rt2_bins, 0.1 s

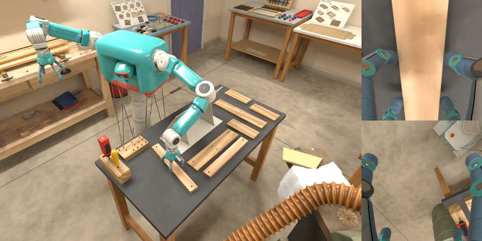R 440 -201 413, 0 0 -100, 0 100 0, 126, tips 0 -73 123, 72 0 123, 0 72 123, -72 0 123. L 372 515 23, -1 0 -100, 94 35 -1, 75, tips 0 44 123, 45 0 123, 0 -45 123, -44 0 123. Base. Camera 1053 946 1033, -66 -37 -65, -49 87 1

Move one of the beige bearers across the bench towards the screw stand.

0 128 128 128 128 128 128 0 128 128 128 128 128 128 128 128 128 128 128 128 128 128 136 128 128 128 61 128 129 128 129 128 128 128 127 128 127 128 128 128 128 128
